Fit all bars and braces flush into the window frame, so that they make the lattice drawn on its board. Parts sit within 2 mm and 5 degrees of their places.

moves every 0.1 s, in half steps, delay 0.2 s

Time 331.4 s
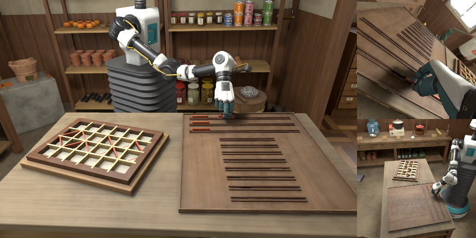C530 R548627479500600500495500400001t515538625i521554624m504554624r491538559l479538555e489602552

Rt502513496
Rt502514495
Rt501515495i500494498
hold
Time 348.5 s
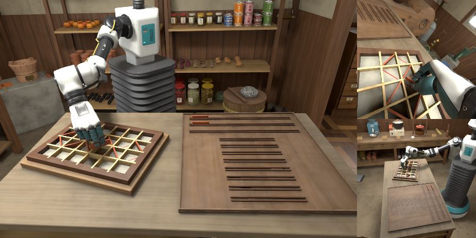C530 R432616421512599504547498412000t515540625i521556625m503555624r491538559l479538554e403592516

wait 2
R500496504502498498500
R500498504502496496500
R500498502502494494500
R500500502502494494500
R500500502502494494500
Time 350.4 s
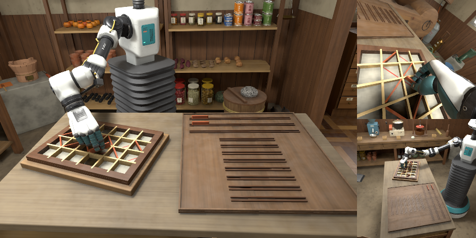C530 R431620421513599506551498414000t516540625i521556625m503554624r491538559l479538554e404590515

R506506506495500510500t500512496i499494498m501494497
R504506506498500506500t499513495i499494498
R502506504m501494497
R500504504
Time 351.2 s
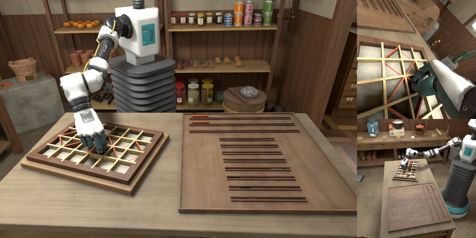C530 R432623421504600502551500414000t515539624i521555625m505553623r491538559l479538554e405595517

Rt501500500i500502500m500501500
Rt501495500i499503500m500503500
Rt502496499i499503500m501503500
Ri499503500m501503500
Rt499496500i500503500m500504500
Rt498497501i501502500m499503501
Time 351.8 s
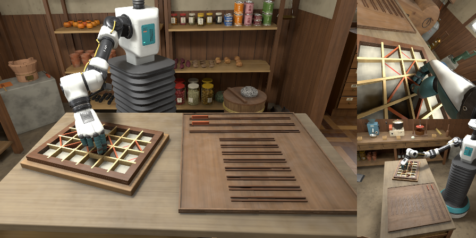C530 R432623421504600502551500414007t517535623i520558625m506556623r491538559l479538554e405595517

hold
Rm499500501
Rm499499501
hold
Rm499499501
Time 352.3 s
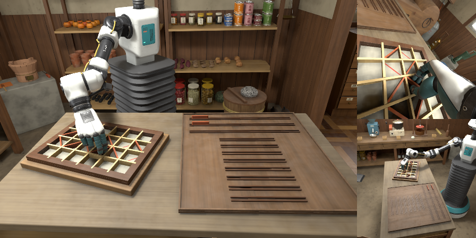C530 R432623421504600502551500414013t515532624i521560625m505558624r491538559l479538554e405595517

Rm499500501
Rm499502501
R500488504m500504501
R500470504m501504500
R518456509500506500500
R547454518500518502500i500499500m500500499
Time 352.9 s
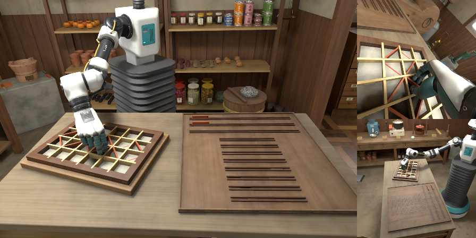C530 R432622421504600502551500414013t515532624i521560625m504560626r491538559l479538554e405595517

R579466528500528502500m500499500
R596480535500536502500
R604492538500540502500m500499500
R606498540500542502500
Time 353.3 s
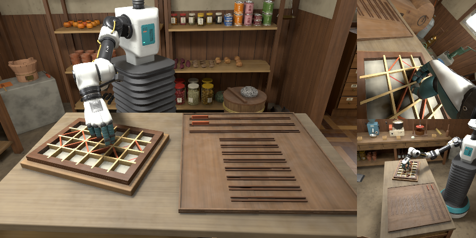C530 R441615424503600501540500408013t515532624i521559625m504561625r491538559l479538554e411596517

R606496538500542502500
R606496538500542502500
R606498538500540504500
R606496538500540504500
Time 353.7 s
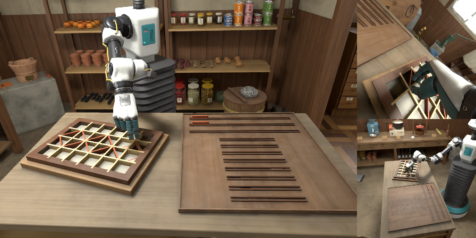C530 R462615431503600501513500401013t515532624i521559625m504560625r491538559l479538554e430602522

R600496537500538504500
R586496533500534502500
R569498528500528502500
R551498521500520502500
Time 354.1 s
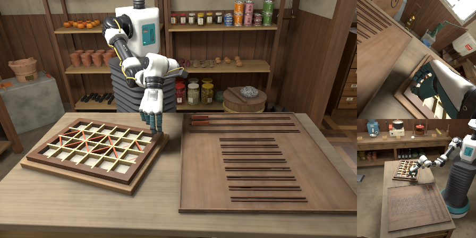C530 R482615438501600500487501401013t515532624i521559625m504560625r491538559l479538554e451599528

R531496514498512502500
R514496507
R504496502500502500500
hold
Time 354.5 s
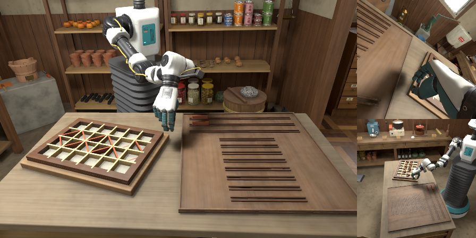C530 R491616441500600500475500403013t515532624i521559625m504560625r491538559l479538554e460595532

hold
R500496504 B499500501
B495501511
B486503528
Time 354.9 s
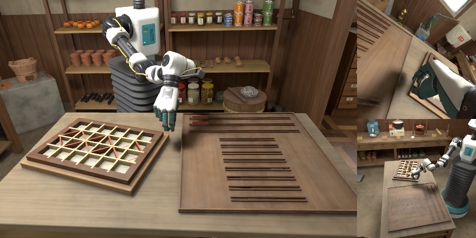C530 R491616441500600500474500403013t515532624i521559625m504560625r491538559l479538554e461594532

B477504547
B471505557
B471505557
B475505547
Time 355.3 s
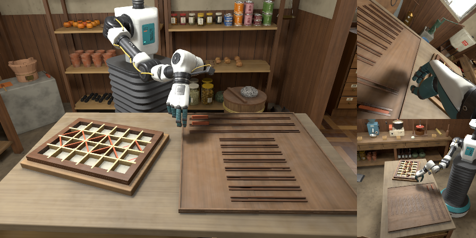C530 R505616451500600501483501401013t515532624i521559625m504560625r491538559l479538554e465594537

B484503531
hold
hold
hold
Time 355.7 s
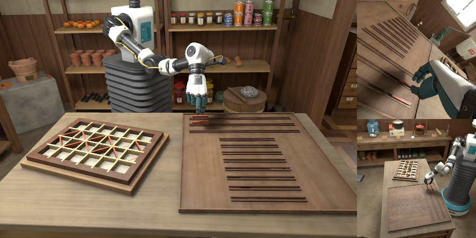C530 R520615469500600500495500400013t515532624i521559625m504560625r491538559l479538554e471594550

hold
hold
hold
hold
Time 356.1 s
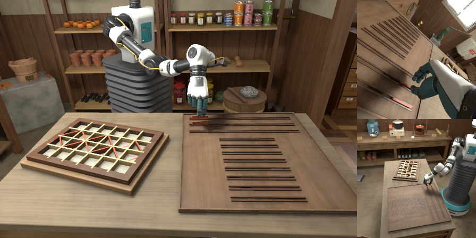C530 R520616467500600501495500400013t515532624i521559625m504560625r491538559l479538554e471594549

hold
hold
hold
hold
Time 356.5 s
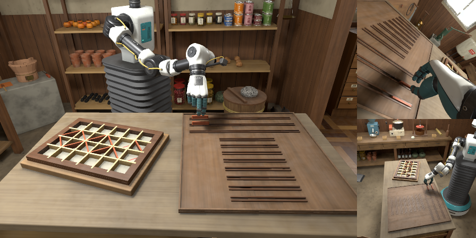C530 R520616467500600500495500400013t515532624i521559625m504560625r491538559l479538554e471594550

R498508504
R498524504
R498540504
R500544504
R500540504
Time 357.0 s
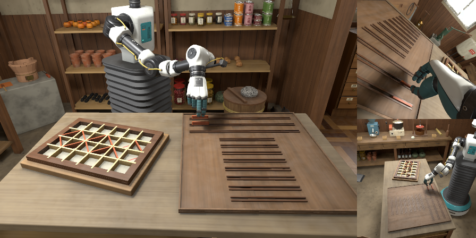C530 R520618467500600500495500400013t515532624i521559625m504560625r491538559l479538554e471595550

R500530504
hold
hold
R500496502
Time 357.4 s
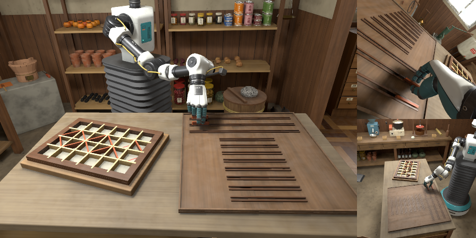C530 R520626467500600500495500400013t515532624i521559625m504560625r491538559l479538554e470598551

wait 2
Rt500505500i500496499m500495498
hold
Rt500506500i500496499m500495499
Rt500507499i500496499m500496499
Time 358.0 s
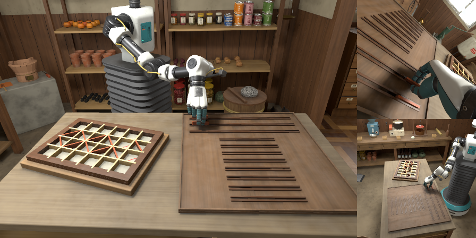C530 R520627467500600500495500400008t515534624i521557625m504557624r491538559l479538554e469598551

Rt501508499m500496499
Rt501508498m500495498
Rt500510498
Rt501512496m500494497
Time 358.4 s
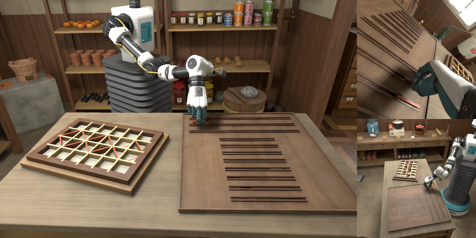C530 R520627467500600500495500400002t515538625i521555624m504554624r491538559l479538554e469598551

Rt501513496i499497500
Rt501514495m501494497
Rt501515495i499496499
hold
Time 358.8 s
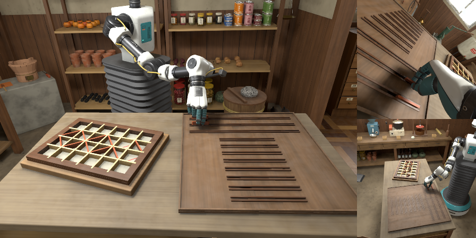C530 R520627467500600500495500400001t515539625i521555625m503555624r491538559l479538554e469598551

hold
R498480504
R496462502
R484440495498496498500
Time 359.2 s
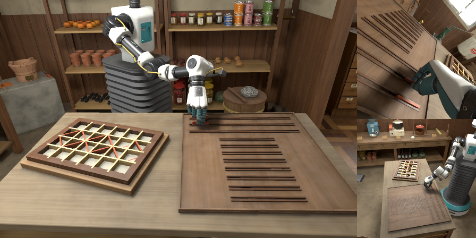C530 R520627468500600500495500400000t515540624i520556625m504555624r491538559l479538554e469598551

R469434486500492498500t501503498i500494498
R439450471500486496500t500505498
R416472458500482496500t500505497
R400492451498478494500t499510496
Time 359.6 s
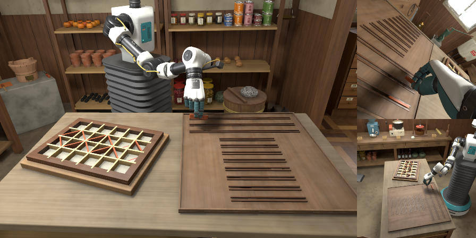C530 R516617466501600500499500400001t516539624i521556625m505554623r491538559l479538554e469597549

R399494449498478494500t499513495i500494498
R400496451500478494500t498514495
R400496451500478494500
R400496451500478494500
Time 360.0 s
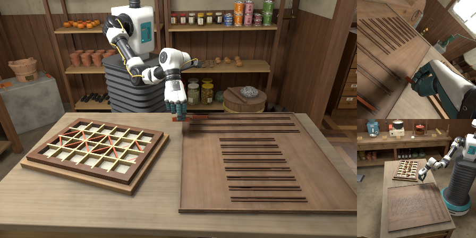C530 R497615456504600500512499401000t516539624i521555625m505553623r491538559l479538554e454603541

R399498449498478494500
R401496449498478494500
R400496451498476494500
R402496451500478494500
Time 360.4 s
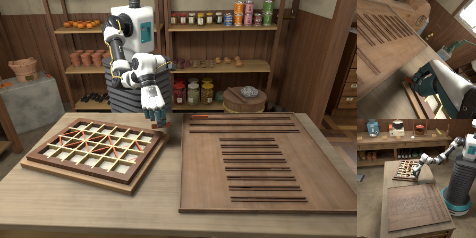C530 R479616445508600501527499404000t515539624i521555625m505553623r491538559l479538554e434603532

R404498453500478494500
R414496457500482494500
R426496464498484494500
R445496475498488496500
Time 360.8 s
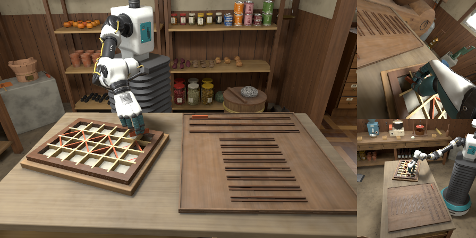C530 R458616434512599503543497410000t515539624i521555625m505553623r491538559l479538554e411596524

R461496482498490498500
R480494493
R492494500
R500496504500500500500
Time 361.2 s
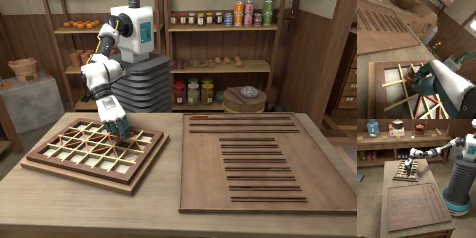C530 R450616430514599503548496413000t515539624i521555625m505553623r491538559l479538554e406592523

hold
R500496504
R500498504502498498500
R500500502504494498500
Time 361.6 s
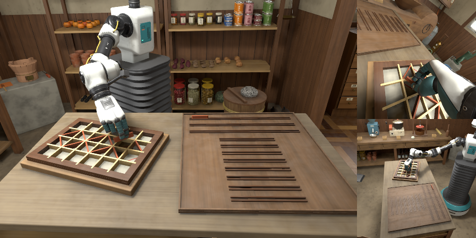C530 R450616430514599503549496413000t515539624i521555625m505553623r491538559l479538554e406591523

R500500502504492496500
R500500502504492496500
R500502504504494496500
R500502504
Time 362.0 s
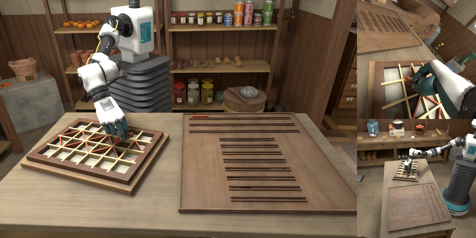C530 R450616430515599506552497414000t515539624i521555625m505553623r491538559l479538554e407590522

R500504504
R498506502500500498500
R498508502502500496500
R496504502
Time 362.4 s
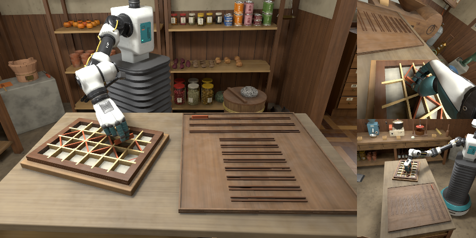C530 R450618430517598508554498416000t515539624i521555625m505553623r491538559l479538554e408589521

R494500502
R494498502498500502500
R496498504496500506500
R500500504493500514500
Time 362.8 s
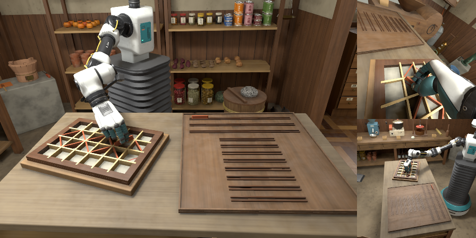C530 R449619429518598509554498416000t515539624i521555625m505553623r491538559l479538554e408589521

R504502506491500518500
R506506506491500518500
R504506506493500514500
R504506506495500510500
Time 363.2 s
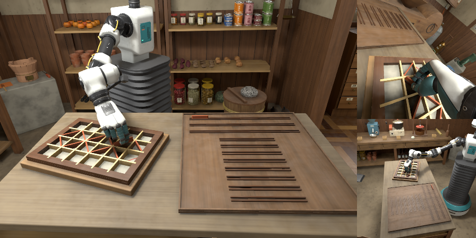C530 R449620429510599505554499416000t515539624i521555625m505553623r491538559l479538554e409591522

R502506506
R502506506
R500504504
hold
